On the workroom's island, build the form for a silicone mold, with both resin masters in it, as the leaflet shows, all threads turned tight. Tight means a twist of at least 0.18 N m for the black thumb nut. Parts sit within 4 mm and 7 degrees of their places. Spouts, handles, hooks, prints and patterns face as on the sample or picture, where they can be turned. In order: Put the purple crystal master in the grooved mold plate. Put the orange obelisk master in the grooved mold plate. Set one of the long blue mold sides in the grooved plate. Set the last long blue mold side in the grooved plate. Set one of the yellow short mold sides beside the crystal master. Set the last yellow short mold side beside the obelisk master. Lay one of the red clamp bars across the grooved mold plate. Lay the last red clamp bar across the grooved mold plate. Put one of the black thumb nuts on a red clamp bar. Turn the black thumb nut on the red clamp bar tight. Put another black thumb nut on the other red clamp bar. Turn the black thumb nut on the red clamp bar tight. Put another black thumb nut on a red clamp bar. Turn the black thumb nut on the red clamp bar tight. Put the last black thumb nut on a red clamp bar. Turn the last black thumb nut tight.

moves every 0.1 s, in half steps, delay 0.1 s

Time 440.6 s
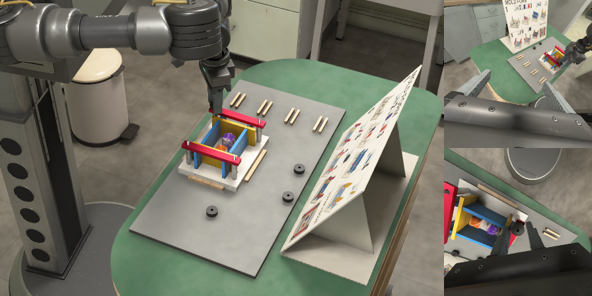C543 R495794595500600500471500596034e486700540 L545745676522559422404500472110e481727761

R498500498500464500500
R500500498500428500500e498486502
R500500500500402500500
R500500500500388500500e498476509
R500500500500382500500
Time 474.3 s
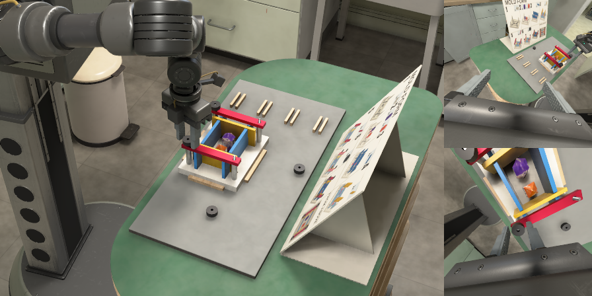C543 R480793563500600500581500441035e475684517 L545745676522559422404500472110e481727761

R500500500500382500500e501494504
R500500500500380500500
R500500498500380500500e500496502
R498500500500380500500
R500500500500382500500e500496502
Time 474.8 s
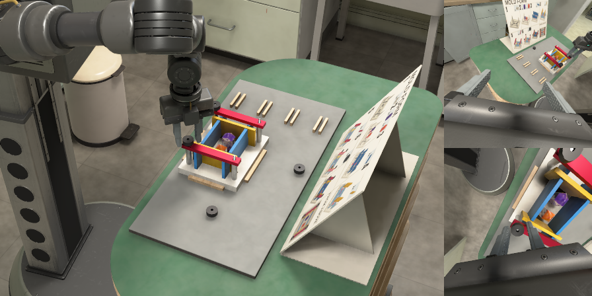C543 R480793563500600499592500540035e475683517 L545745676522559422404500472110e481727761

R500500500500382502500
R500500500500396502500e499494504
R500500500500422500500
R500500500500452500500
R500498500500478500500
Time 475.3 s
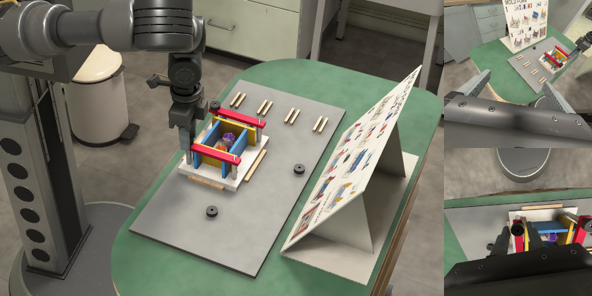C543 R480794563500600500523500597035e475682518 L545745676522559422404500472110e481727761

hold
R500500498
hold
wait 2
R500500500500500500487
hold
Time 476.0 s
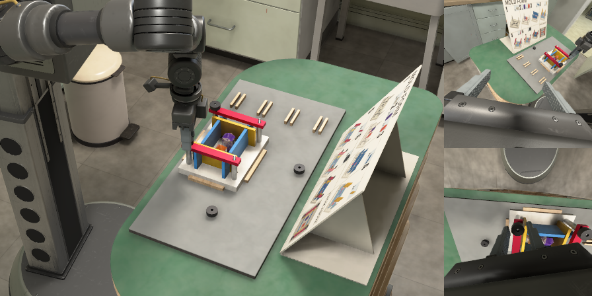C543 R480793563500600500514500599035e475682518 L545745676522559422404500472110e481727761

hold
hold
R498500500500520500500
R498500500500554500495
R498500500500586500500e500500498
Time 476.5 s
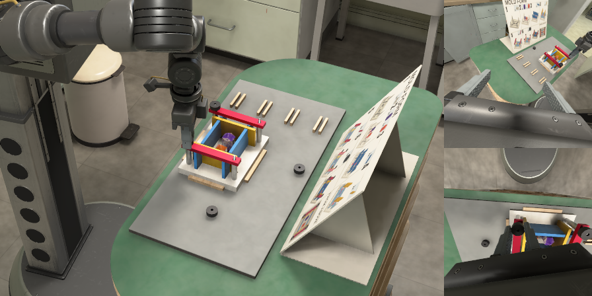C543 R480793563500600500518500598025e475682518 L545745676522559422404500472110e481727761

R498500500500606500500
R498500500500616500500
R498500500500620500500e500502498
R500500502500618500500
R500500502500620500500
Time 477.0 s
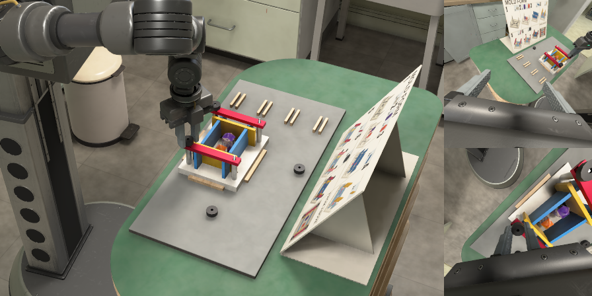C543 R480793563500600500588500547025e474683517 L545745676522559422404500472110e481727761

R500500502500620500500e502506500
R500500502500620500500
R500500502500618500500
R500500502500618500500e500502502
R500500502500620500500
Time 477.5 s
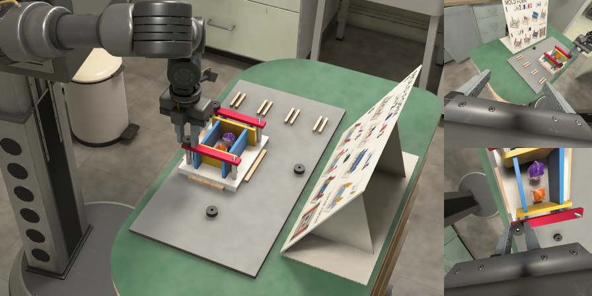C543 R479794563500600500585500447025e474685516 L544745676522559422404500472110e481727761

R500500502498620500500
R502500502498618500500e502502500
R502500500500618500500
R502500500500620500500
R502500500498620500500e502502502
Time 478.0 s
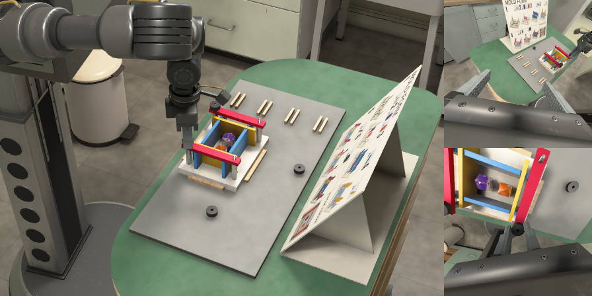C543 R479794563500600500497500400025e474685516 L544745676522559422404500472110e481727761

R502500500498618500500
R502500500500620500500e500498502
R502500500500620500500
R502500500500620500500
R502500500500618500500e500502498
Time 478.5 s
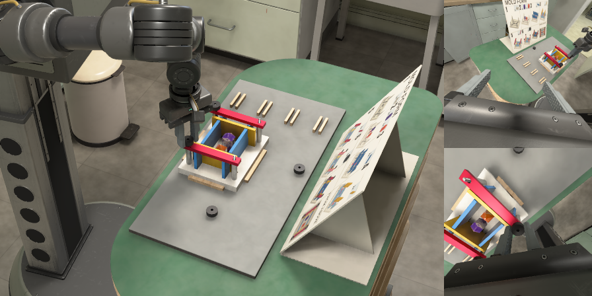C543 R480794563500600500412500453025e475686515 L544745676522559422404500472110e481727761

R500500498500620500500
R500500498500618500500
R500500498500620502500e500502498
R500500498500618500500
R500500498500620500500
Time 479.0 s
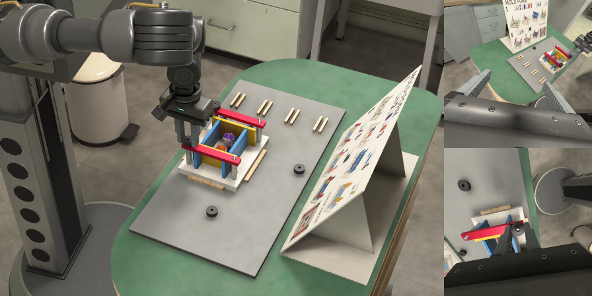C543 R480794563500600500415500552025e475687515 L545745676522559422404500472110e481727761

R500500500500606500500
R500500500500580500500
R500500500500548500510e500496500
R498500500500522500509
hold
